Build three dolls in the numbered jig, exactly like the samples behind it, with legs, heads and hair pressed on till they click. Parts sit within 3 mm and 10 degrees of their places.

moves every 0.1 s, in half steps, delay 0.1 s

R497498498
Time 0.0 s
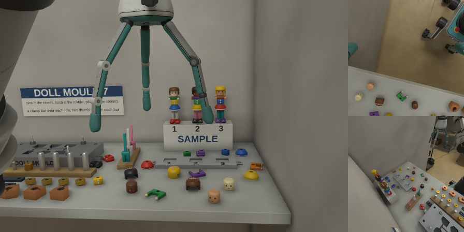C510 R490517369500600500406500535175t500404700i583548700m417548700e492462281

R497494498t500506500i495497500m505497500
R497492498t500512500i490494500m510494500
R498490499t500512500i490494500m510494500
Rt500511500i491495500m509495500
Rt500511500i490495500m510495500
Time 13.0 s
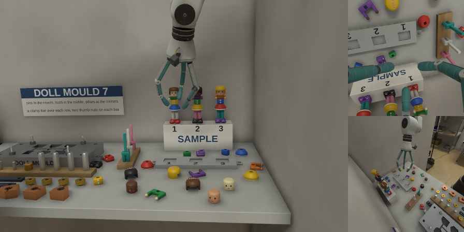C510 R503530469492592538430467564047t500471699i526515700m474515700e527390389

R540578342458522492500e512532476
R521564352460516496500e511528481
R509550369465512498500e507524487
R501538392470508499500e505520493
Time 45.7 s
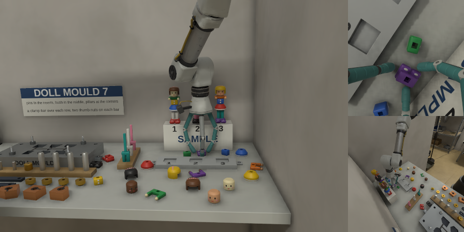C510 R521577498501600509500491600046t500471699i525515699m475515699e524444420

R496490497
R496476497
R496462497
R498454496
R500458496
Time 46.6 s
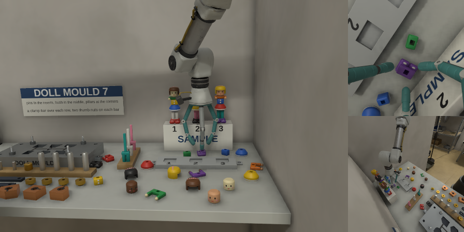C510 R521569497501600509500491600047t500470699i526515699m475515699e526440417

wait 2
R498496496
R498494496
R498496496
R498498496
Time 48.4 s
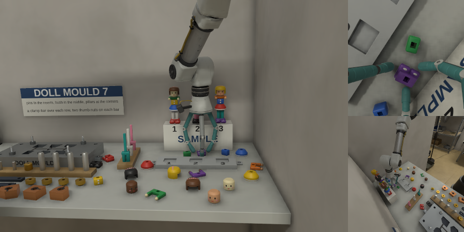C510 R521577498501600508501492600047t500470699i526515699m475515699e523444421

R498498496t500502500i498499500m502499500
Rt500505500i496497500m504498500
hold
Rt500504500i496498500m504498500
Rt500504500i496498500m504498500
Rt500504500i496498500m504498500
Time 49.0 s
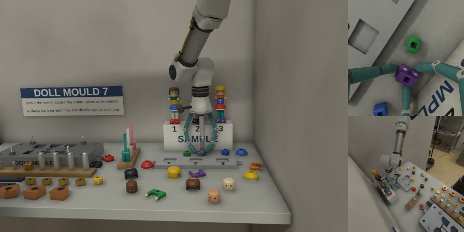C510 R521577498501600508501492600036t500476699i521512699m479512699e523444421

Rt500504500i499500500m499500500
Rt500502499i496498499m504498499
Rt500505498i491495497m509495497
hold
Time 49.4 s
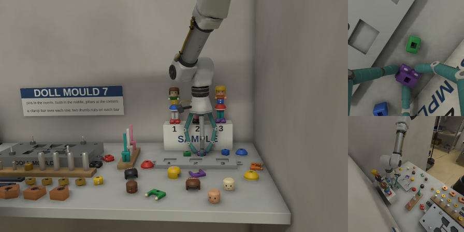C510 R521577498501600508501492600033t500479699i520512700m479512700e523444421

Rt500505499m509495498
Rm509496498
Ri491496498
hold
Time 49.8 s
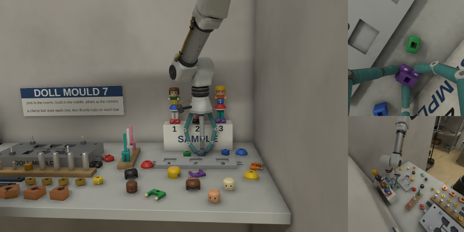C510 R521577498501600508501492600030t500480699i520511699m481511699e523444421

hold
Rt500502500i496498499m504498499
Rt500500499i500500499m501500500
Rt500499500i501501500m499501500
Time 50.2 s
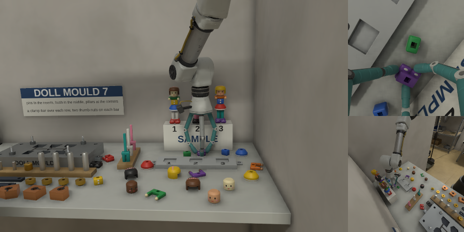C510 R521577498501600508501492600031t500479699i520511699m481511699e523444421

Rt500498500i501501500m499501500
Rt500498500i502501500m498501500
Rt500497500i502501500m498501500
Rt500494500i504503500m495503500
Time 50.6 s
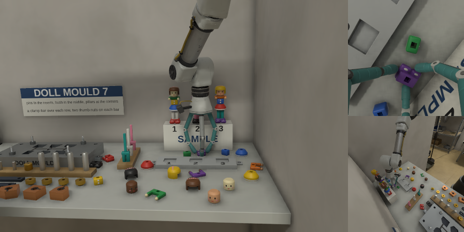C510 R521577498501600508501492600036t500477699i522512699m478512700e523444421

hold
Rt500496501
hold
R499488498
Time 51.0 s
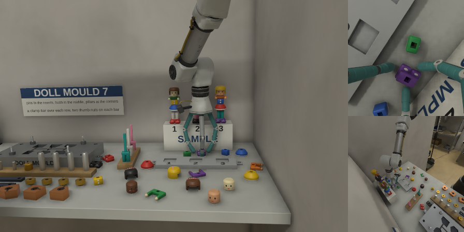C510 R521577498501600508501492600046t500471700i526515699m474515700e523444421

R498474496t500499500
R499462498
R498454496
R496460497
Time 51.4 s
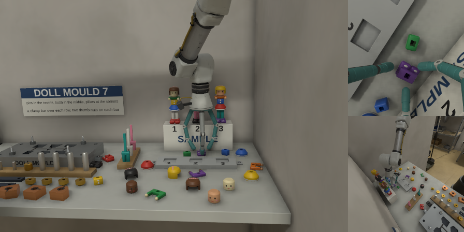C510 R521573498501600508501492600047t500470700i526515699m474515700e524443419

hold
hold
hold
hold
hold
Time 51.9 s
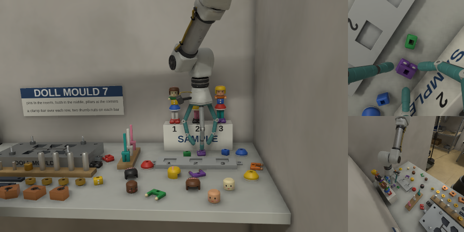C510 R521569498501600508501492600047t500470700i526515699m474515700e525440418

R498494496
R497492499502498499500
hold
R497496499
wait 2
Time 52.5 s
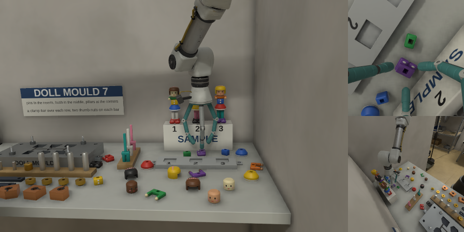C510 R521569498501600509500491600047t500470700i526515699m474515700e525440418

hold
R498510496500502500500
R496522497
R496534497
R497536499
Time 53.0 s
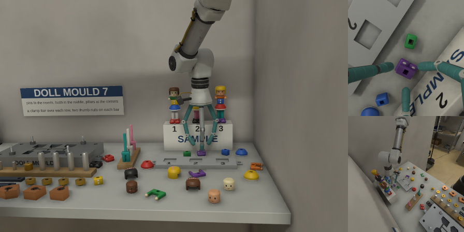C510 R521571498501600509501491600047t500470700i526515699m474515700e525442419

R498530496
R499520498
R498510496
hold
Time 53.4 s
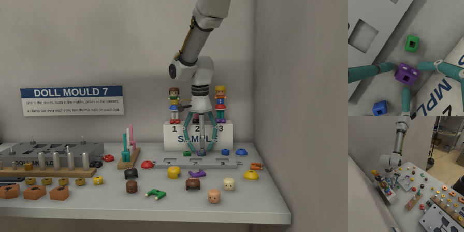C510 R521576498501600509501491600047t500470700i526515699m474515700e524444420

hold
Rt500505500i496498500m505497500
hold
Ri496498500m505497500
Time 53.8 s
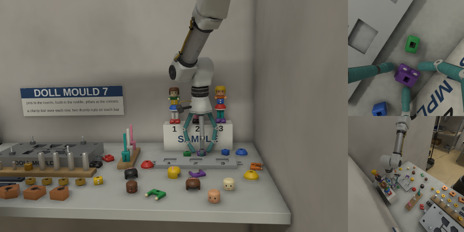C510 R521577498501600509501491600045t500471699i525514699m475514700e523445421

Rt500504500i496498500m505497500
Rt500504500i496498500m505498500
Rt500504500i499500500m501500500
Rt500501500i498499499m502499499
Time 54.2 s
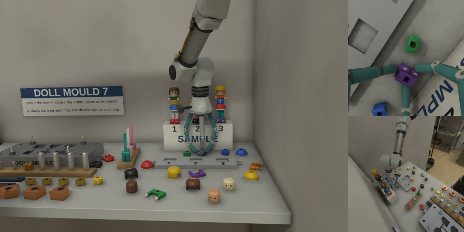C510 R521577498501600509501491600034t500478699i521512700m480511700e523445421

Rt500504499i493496498m508496498
Rt500505498i490494497m510494497
hold
Ri491496498
Ri491497498m509496497
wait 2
R500476496499494498500
R502460490499482498500
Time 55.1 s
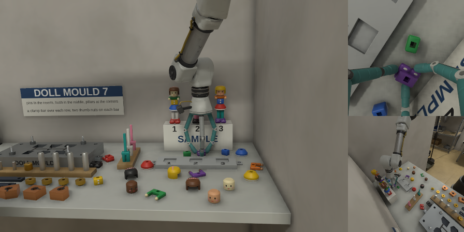C510 R521577498501600509501491600031t500478699i520511699m481510699e523444420

R512452476497454499500
R524460459497428499500
R535472446497408499500
R537484441497402499500
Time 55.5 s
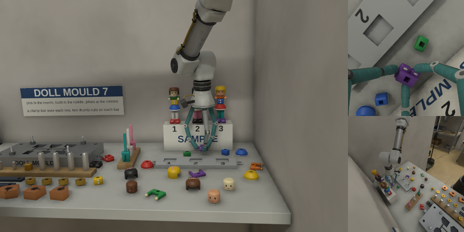C510 R523571494500600507473493596031t500479699i520511699m481510699e527438415

R539490440498400501500
R539494440498398501500m509497497
R539496440498398501500
R537500441501400502500
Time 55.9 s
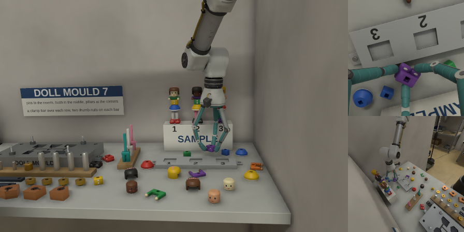C510 R530569484495600505425493566031t500479699i520511699m481510699e529434411

R536504443501406502500
R531506450501416502500
R519504468501442502500
hold
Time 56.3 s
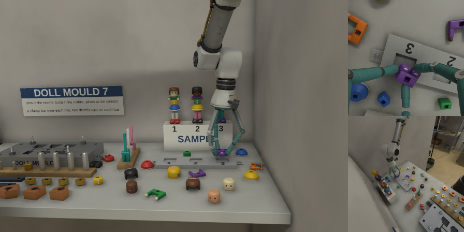C510 R536571475492600502402492519031t500479698i520511699m481510699e530432408

hold
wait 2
R498498496
hold
R498502496500498500500
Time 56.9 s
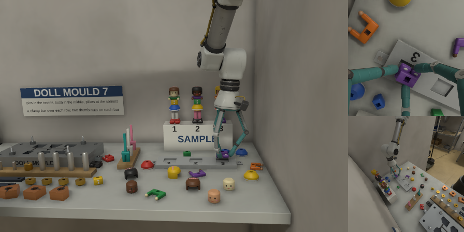C510 R536571474491600502401491511031t500479698i520511699m481510699e530432408

R499508498498496501500i490497497m509497498
R497512499496494502500
R497510499
R497508499
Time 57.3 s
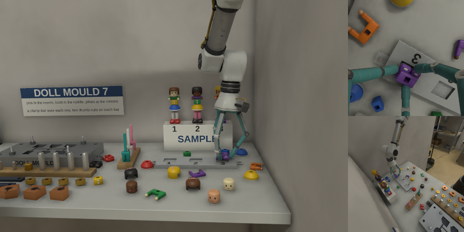C510 R537573474491600500401491509031t500479698i519511699m481510699e529433409

hold
R498502496t500502500i495498499m505499499
Rt500499500i500500501m501500500
Ri501500500m499500500
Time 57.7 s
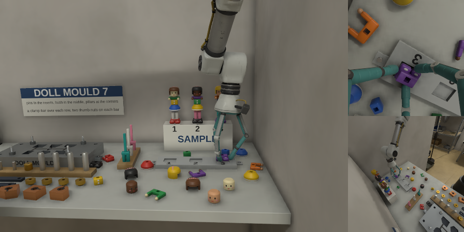C510 R537574474490600500401491508032t500479698i520512700m480511700e529435410

Rt500498500i501501500m498500500
Rt500497500i501501499m498501499
Rt500495501i502501500m498501500
Rt500491501i504502500m495503500
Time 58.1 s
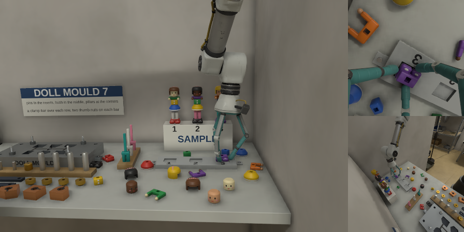C510 R537574474491600500401491508035t500478698i522513700m478512699e529435410

Rt500490502m496503500
Rt500489502
Rt500491502
Rt500491502
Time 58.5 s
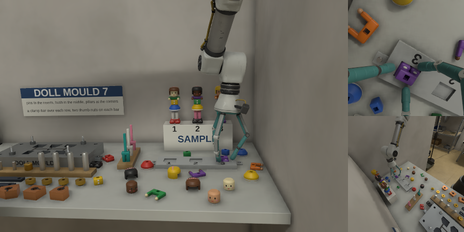C510 R536574474491600500401491508046t500471699i525515700m474515699e529435410

hold
Rt500492502
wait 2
R496478497t500487501i506503500m495503500
R489450497500496500500t500479500i511506500m490506500
R470414499502494499500t500479499i514508500m486508500
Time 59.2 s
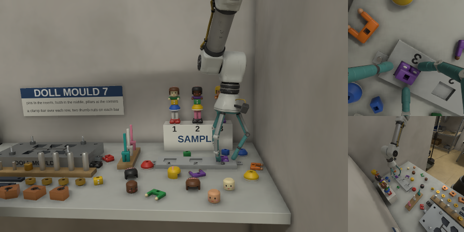C510 R536572474491600500401491508058t500460701i528516700m471516699e529433409

R444388500502490499500t500489499i515509500m485509500
R413382502501488497500t500492500i515509500m485509500
R388392501501488497500t500490500i515509500m485509500e510462463
R367412503501486497500t500486500i515508500m485509500
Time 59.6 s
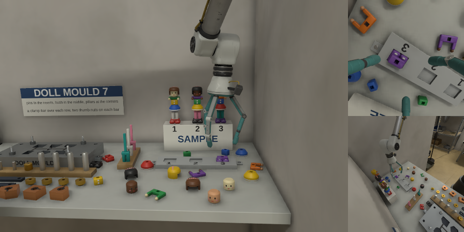C510 R527555475492600500400492502099t500442700i548528700m452528700e531423402

R356430504501486497500t500486500i514508500m486508500
R349450504501484497500
R345466505500484496500
R344480506500484496500
